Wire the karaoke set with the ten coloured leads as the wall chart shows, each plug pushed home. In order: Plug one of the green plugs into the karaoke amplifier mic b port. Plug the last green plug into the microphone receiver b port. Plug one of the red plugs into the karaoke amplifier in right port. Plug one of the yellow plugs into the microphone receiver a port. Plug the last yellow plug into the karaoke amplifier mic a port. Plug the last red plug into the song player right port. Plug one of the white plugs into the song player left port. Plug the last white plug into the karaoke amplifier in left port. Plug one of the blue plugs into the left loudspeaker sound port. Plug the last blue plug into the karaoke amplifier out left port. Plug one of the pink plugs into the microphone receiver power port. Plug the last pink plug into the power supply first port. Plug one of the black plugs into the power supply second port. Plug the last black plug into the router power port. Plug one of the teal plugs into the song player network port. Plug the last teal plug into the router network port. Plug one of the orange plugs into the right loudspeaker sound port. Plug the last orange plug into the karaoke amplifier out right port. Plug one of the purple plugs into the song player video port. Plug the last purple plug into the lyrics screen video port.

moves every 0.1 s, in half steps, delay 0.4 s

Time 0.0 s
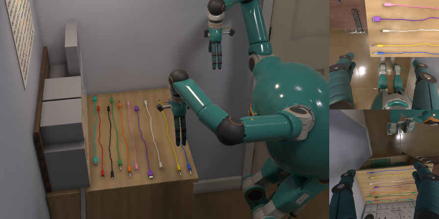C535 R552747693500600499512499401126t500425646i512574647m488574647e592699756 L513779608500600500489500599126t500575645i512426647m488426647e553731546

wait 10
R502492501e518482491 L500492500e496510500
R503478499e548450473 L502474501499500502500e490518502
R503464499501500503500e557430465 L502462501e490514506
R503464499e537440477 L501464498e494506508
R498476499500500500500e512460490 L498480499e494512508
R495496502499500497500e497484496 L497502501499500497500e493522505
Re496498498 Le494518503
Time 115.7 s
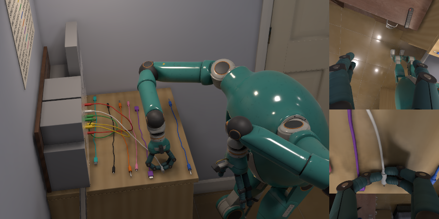C535 R497825604510599487595495532004t500488628i512509628m488510630e482760686 L554761512500600500458500591126t500575645i512426647m488426647e619725483

R499488502
R497466501501504503500
R488438501498516508500i500483490
R474422502497530514500t500518487i500486492m500482490
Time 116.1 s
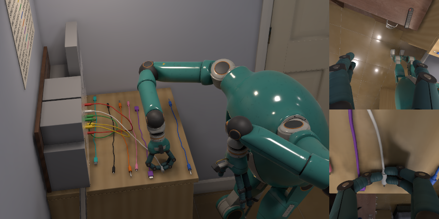C535 R496825604510599487595495532003t500489628i512508628m488510630e482759686 L554761512500600500458500591126t500575645i512426647m488426647e619725483

R455418499498542521500t500517489i500487493m500484491e500446504
R440420493499548524500t500518487i500486492m500483490
R432428496502552526500t500517488i500487492m500484490
R429442501505552525500
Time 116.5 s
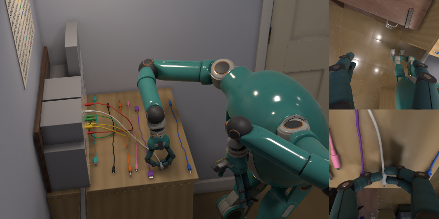C535 R495818604506599486596498527003t500489629i512508629m488510630e482756687 L554761512500600500458500591126t500575645i512426647m488426647e619725483

R425456510507550526500
R422472520509550525500
R422488529512552524500
R424502537515552524500t500518487i500486492m500483490
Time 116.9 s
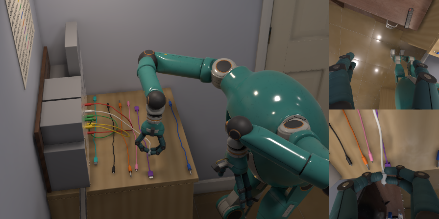C535 R483801604484598487599516493003t500489629i512508629m488510631e481745686 L554761512500600500458500591126t500575645i512426647m488426647e619725483

R427514540517550523500
R431524545518550521500t500520485i500484490m500481488
R434534549522550518500t500522482i500482488m500479486e495502466
R434542551523552517500t500523481e496494460
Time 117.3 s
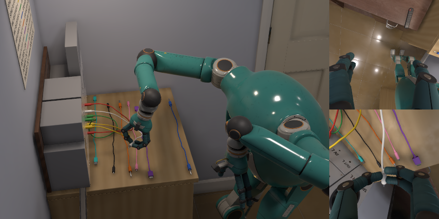C535 R466795608463593503584535459003t500489629i512508629m488510631e481742681 L554761512500600500458500591126t500575645i512426647m488426647e619725483

R435546554524550515500i500482488e497496451
R438552558523548512500m500478485e497516451
R442552553522544509500
R450550548520536506500
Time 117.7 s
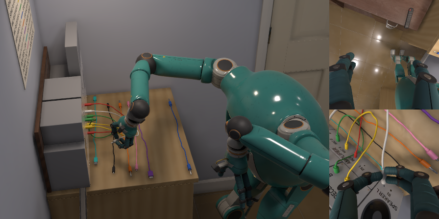C535 R450799618456584532557553438003t500489629i512508630m488510631e480743674 L554761512500600500458500591126t500575645i512426647m488426647e619725483

R461540536514526503500
R473528526510518503500t500522482m500479486
R486514513t500519486i500485491m500482489
Rt500518487i500487492m500483490
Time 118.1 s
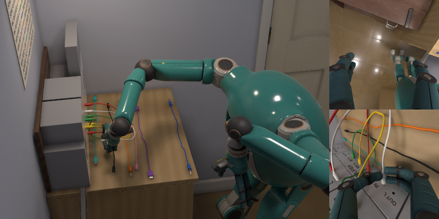C535 R436809630466572560527569433003t500489629i512508630m488510631e479746663 L554761512500600500458500591126t500575645i512426647m488426647e619725483

hold
R500500500500500500500i500486492
hold
hold
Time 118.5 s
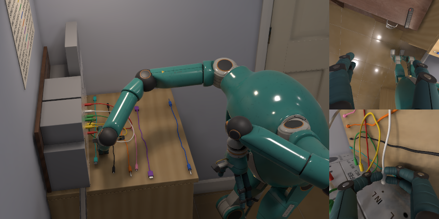C535 R430815636474566570516574435003t500489629i512508630m488510631e479753657 L554761512500600500458500591126t500575645i512426647m488426647e619725483

R497500501
R491498500499502497500
R489498499499504497500
R490498497499504497500
R489498499499502497500
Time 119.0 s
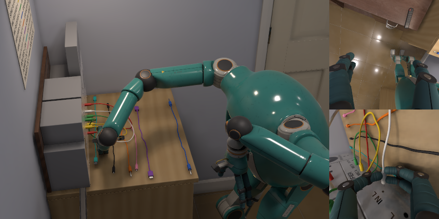C535 R430815636474566570516575435003t500489629i512508630m488509631e479753657 L554761512500600500458500591126t500575645i512426647m488426647e619725483

R488496498t500520485i500484490m500482488
R488498498t500522483i500483489m500480487
R489500499t500524481i500481487m500478485
R489500499
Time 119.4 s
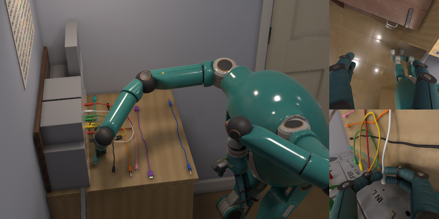C535 R428815636477567570516574435003t500489629i512508630m488509631e480753655 L554761512500600500458500591126t500575645i512426647m488426647e619725483

R489500499
R488500498
R488500498
R487500500
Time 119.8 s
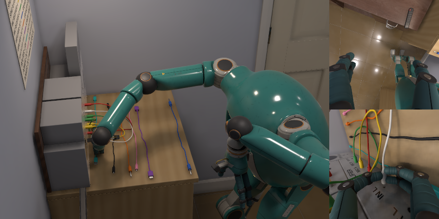C535 R426814636477567570516574434003t500489630i512508630m488510631e480754654 L554761512500600500458500591126t500575645i512426647m488426647e619725483

R487500500
R485500499
R483500498499498502500
R479500498
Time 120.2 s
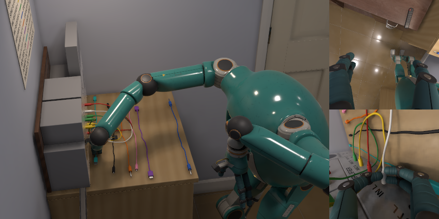C535 R424814635477567570516574434003t500489630i512508630m488510631e480754652 L554761512500600500458500591126t500575645i512426647m488426647e619725483

R479500498
hold
R480500499
hold
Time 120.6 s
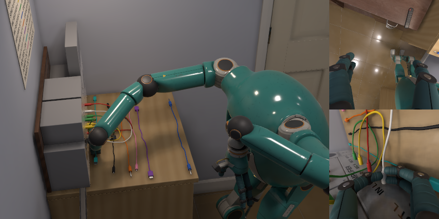C535 R423814635476567570516574434003t500489630i512508630m488510631e481755650 L554761512500600500458500591126t500575645i512426647m488426647e619725483

hold
R487502500
R493500501t500517486i500487491m500484489
Rt500505495i500498497m500496495
R495498497t500495500i500507501m500505499
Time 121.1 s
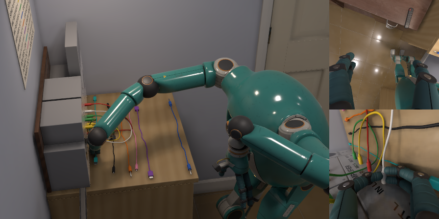C535 R422814635477567570516574434003t500489630i512508630m488510631e481755649 L555761512500600500458500591126t500575645i512426647m488426647e619725483

R502488488t500494500i500508501m500507499
R514478478500498500500t500493501i500508502m500507501
R536478487496492498500m500504501
R554476501491486500500t500495500i500501500m500501500e489458569
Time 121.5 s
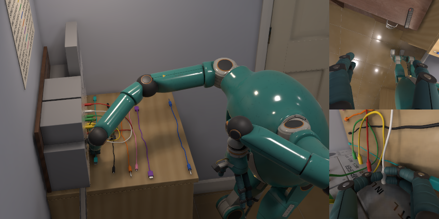C535 R422814635476567570516574434003t500489629i512508629m488510631e481755650 L554761512500600500458500591126t500575645i512426647m488426647e619725483

R565478510488482498500t500492501i500503500m500503500
R579478513485476494500t500491500i500504500m500504500
R588476513482472495500t500492500
R597480508480466494500t500499500
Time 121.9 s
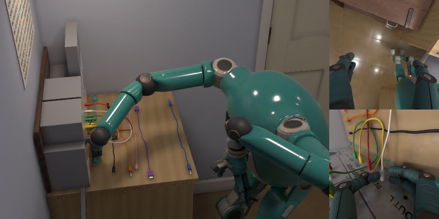C535 R426812632474568568518573434016t500484629i512517631m488517631e480752653 L553761512501600500458500591126t500575645i512426647m488426647e619725483

R610478502476458490500t500503500
R618474490474454484500
R617472480476452481500e522468561
R613474467477450479500e519472542
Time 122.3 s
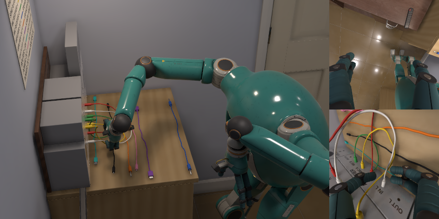C535 R442807635464575555532566431028t500475629i512520631m488520631e479744672 L554761512500600500458500591126t500575645i512426647m488426647e619725483

R604478453478448477500e514478525
R599486441481448476500
R590490432484450475500
R591502426485448472500
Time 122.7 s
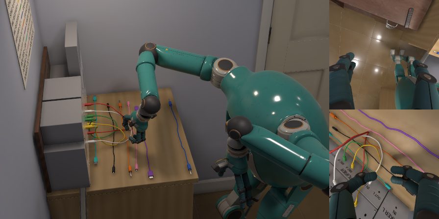C535 R465802633457586528559550437026t500477629i512521631m488521631e483737689 L554761512500600500458500591126t500575645i512426647m488426647e619725483

R591512426488450471500
R594524434491450470500
R599538450493452471500
R596546469495458475500e487532464
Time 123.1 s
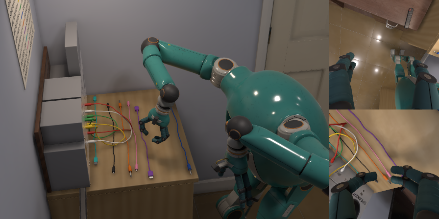C535 R487799621467594500586530459026t500478629i512521631m488521631e485734691 L554761512500600500458500591126t500575645i512426647m488426647e619725483

R585546489498466478500
R568542500499474484500
R548534507499482488500
R528522506499490493500
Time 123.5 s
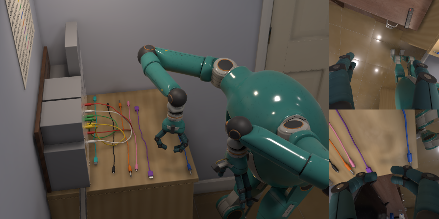C535 R508804607491599486599508493026t500478629i512521631m488521631e481740682 L554761512500600500458500591126t500575645i512426647m488426647e619725483

R512510504
R502502501500498500500
hold
hold
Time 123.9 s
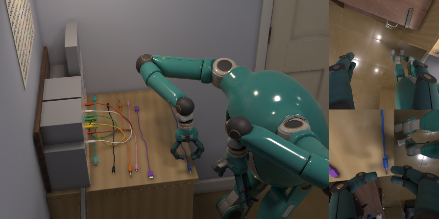C535 R523813606506599485599496514026t500478629i512521631m488521631e480746677 L554761512500600500458500591126t500575645i512426647m488426647e619725483

hold
R497516501
R493532501500498500500
R493544501500496500500
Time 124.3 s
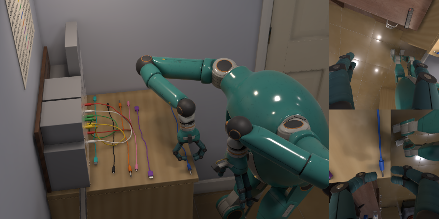C535 R525814606508599485599495516026t500478629i512521631m488521631e480748677 L554761512500600500458500591126t500575645i512426647m488426647e619725483

R495546502t500504500i500495500m500496500
R497540501t500505500m500495500
R499528502i500495500m500495500
R500514500t500503500i500494500m500495500
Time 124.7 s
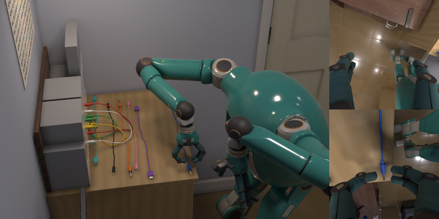C535 R524818606508599485598495517026t500478629i512521631m488521631e480750677 L554761512500600500458500591126t500575645i512426647m488426647e619725483

Rm500495500
R499508502t500502501i500496501m500495500
Rt500503501i500496501m500495500
Rt500503501m500495500
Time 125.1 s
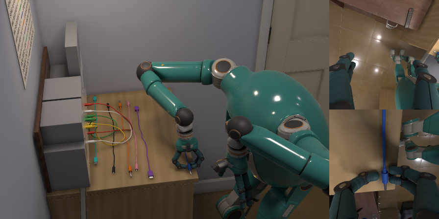C535 R524825606508599485598495518017t500482629i512516630m488516631e480755677 L554761512500600500458500591126t500575645i512426647m488426647e619725483

Rt500498501i500497502m500500499
Rt500507496i500495498m500493495
Rt500516489i500489493m500486490
Rt500523484i500484490m500481488
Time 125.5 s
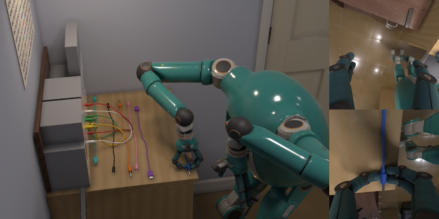C535 R523825606508599485598495518010t500484629i512511629m488511631e480755677 L554761512500600500458500591126t500575645i512426647m488426647e619725483

Ri500483490m500481488
hold
R497502501t500521485m500480488
R497488501i500482490
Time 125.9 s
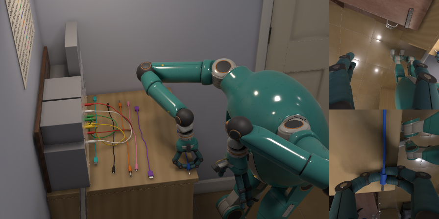C535 R524826606508599485598495518006t500486627i512509628m488509629e480756677 L554761512500600500458500591126t500575645i512426647m488426647e619725483

R496468500500502500500
R486442497500512500500t500521485
R469430495500526500500t500518488i500485491m500482490
R441430492502540501500t500517489i500486492m500484491
R415438489502548501500e507452529
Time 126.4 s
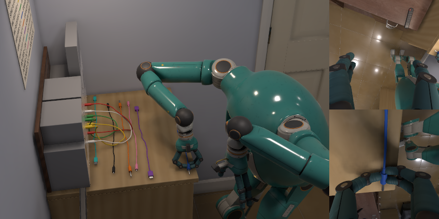C535 R523825606508599486598495518005t500487628i512509629m488510630e480755677 L554761512500600500458500591126t500575645i512426647m488426647e619725483

R400452488501554503500e507462524
R395468490501556503500e506480514
R395484490502554501500t500518488i500485491m500483490e503490504
R396494488502556501500t500517489i500486492m500483491
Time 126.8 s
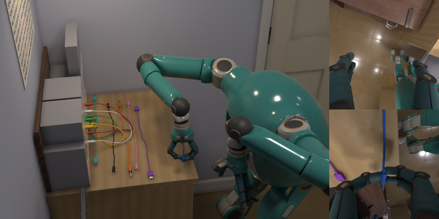C535 R516811605505599485600495500005t500487628i512509630m488509630e480746681 L554761512500600500458500591126t500575645i512426647m488426647e619725483

R398504487501556503500
R400512488501554503500t500520486i500484490m500482489
R397518489504556502500t500522484i500482488m500480487
R396524488504556502500t500524482i500481487m500478485
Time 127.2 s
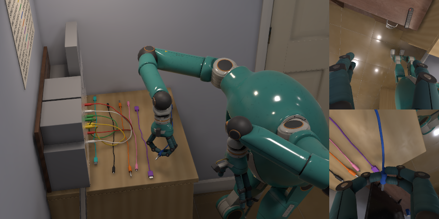C535 R494803603498599485592496460005t500487629i512509630m488509631e482740684 L554761512500600500458500591126t500575645i512426647m488426647e619725483

R396530488502554501500e493514462
R397534489502552501500i500480487e493516453
R406532489501544503500e494520452
R424532489501534503500e497522455
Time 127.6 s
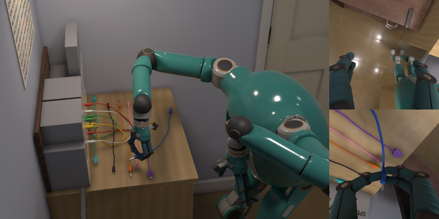C535 R472805600491599489567498426005t500487629i512509630m488509631e481742680 L554761512500600500458500591126t500575645i512426647m488426647e619725483

R443526492501524503500e498518465
R461516493501516503500e499512472
R480508496t500523483i500481487m500478486e500506487
Rt500520486i500483489m500481488
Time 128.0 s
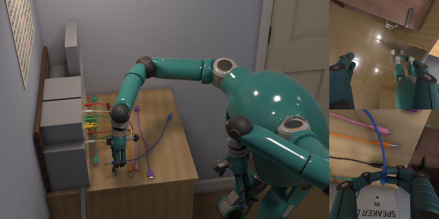C535 R450812597488599495535499406005t500487629i512509631m488509631e479746671 L554761512500600500458500591126t500575645i512426647m488426647e619725483

Rt500518488i500485491m500482490
R502502501500500500500
hold
R500500500
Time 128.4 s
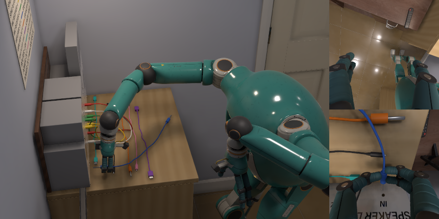C535 R441816595487599497522500402005t500487629i512509631m488509631e479749664 L554761512500600500458500591126t500575645i512426647m488426647e619725483

hold
hold
R498500499500498500500
R494498499499494502500
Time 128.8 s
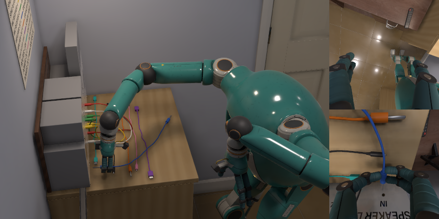C535 R441816595486599497522500402005t500487630i512509631m488509632e479749664 L554761512500600500458500591126t500575645i512426647m488426647e619725483

R491498500499492502500
R490498502499494502500
R491498500499494502500
R491498500
R491500500500496500500
R489500499500498500500
